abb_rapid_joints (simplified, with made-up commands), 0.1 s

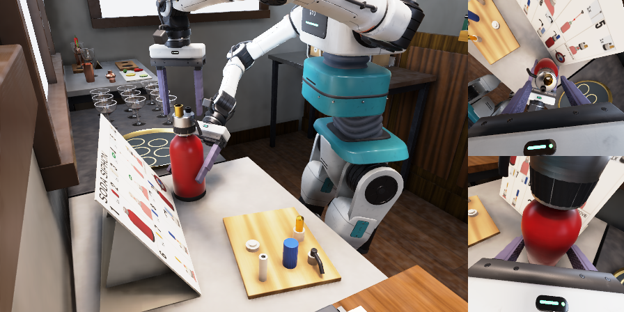R joints 57 20 -94 90 -161 30 -130, 526 106 815, 51 63 -59, 77 -63 0, 93. L joints 111 19 -113 81 112 -79 130, 517 95 1002, 0 0 -100, 97 -25 0, 77. Torso joints 389. Base. Camera 487 972 1295, -11 -89 -45, -99 13 -2
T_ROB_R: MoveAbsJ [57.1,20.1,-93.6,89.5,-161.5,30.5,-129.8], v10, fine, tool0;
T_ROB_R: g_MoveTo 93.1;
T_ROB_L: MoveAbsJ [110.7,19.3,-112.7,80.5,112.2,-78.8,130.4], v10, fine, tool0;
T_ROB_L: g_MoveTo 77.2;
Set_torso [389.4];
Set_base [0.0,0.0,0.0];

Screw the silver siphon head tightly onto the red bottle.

T_ROB_R: MoveAbsJ [57.2,20.2,-93.6,89.7,-161.4,30.5,-129.8], v30, fine, tool0;
T_ROB_R: g_MoveTo 82.9;
T_ROB_L: MoveAbsJ [110.3,18.8,-116.0,81.2,112.7,-75.1,153.3], v150, fine, tool0;
Set_base [-0.1,-0.1,0.0];
